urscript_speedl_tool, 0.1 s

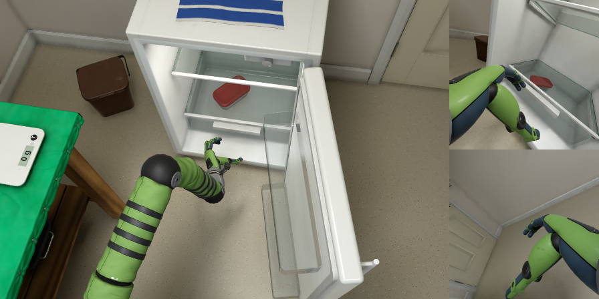R 328 1158 74, 29 47 84, 93 7 -36, 118, tips 15 -28 141, 23 110 144, 6 110 144. L -86 1498 704, 53 62 58, 71 5 -70, 98, tips 15 13 144, 23 -101 144, 6 -100 144. Camera 1776, -6 90 43, 100 7 0

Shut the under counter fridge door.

speedl(in_tool([0.000, 0.000, 0.001, 0.00, 0.00, 0.00]), a=5) # right
rq_move(0) # right
set_thumb([0.000, 0.000, 0.000]) # right
set_index([0.000, 0.000, 0.000]) # right
set_middle([0.000, 0.000, 0.000]) # right
speedl(in_tool([0.107, 0.057, -0.194, 0.06, -0.12, 0.18]), a=5) # left
rq_move(57) # left
set_thumb([0.001, -0.034, -0.018]) # left
set_index([0.001, 0.013, 0.001]) # left
set_middle([0.000, 0.015, 0.000]) # left
